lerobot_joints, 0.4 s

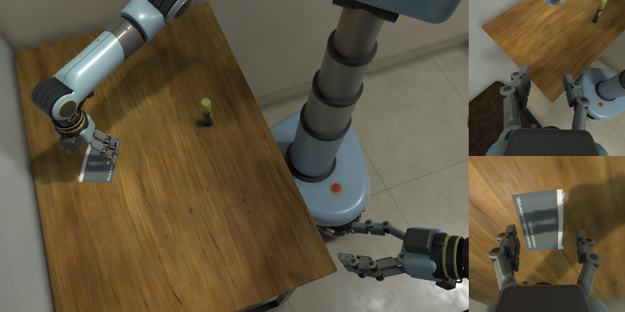R joints 28 26 57 23 -87 -32, 489 -482 783, -1 0 -100, 31 -95 0, 90. L joints 25 11 85 65 -99 -79, 512 137 965, 6 -80 -60, -100 0 -9, 56. Torso joints 519. Camera 768 28 1670, -42 -19 -89, -41 91 0
{"right_j1.pos": 27.6, "right_j2.pos": 26.3, "right_j3.pos": 56.7, "right_j4.pos": 23.3, "right_j5.pos": -86.8, "right_j6.pos": -31.9, "right_grip.pos": 86, "left_j1.pos": 25.0, "left_j2.pos": 11.3, "left_j3.pos": 85.1, "left_j4.pos": 64.7, "left_j5.pos": -99.0, "left_j6.pos": -79.4, "left_grip.pos": 53, "t1.pos": 519.3}

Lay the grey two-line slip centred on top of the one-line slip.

{"right_j1.pos": 28.2, "right_j2.pos": 25.5, "right_j3.pos": 54.4, "right_j4.pos": 22.6, "right_j5.pos": -85.3, "right_j6.pos": -32.3, "right_grip.pos": 41, "left_j1.pos": 25.0, "left_j2.pos": 11.3, "left_j3.pos": 85.1, "left_j4.pos": 64.7, "left_j5.pos": -99.0, "left_j6.pos": -79.4, "left_grip.pos": 53, "t1.pos": 519.3}
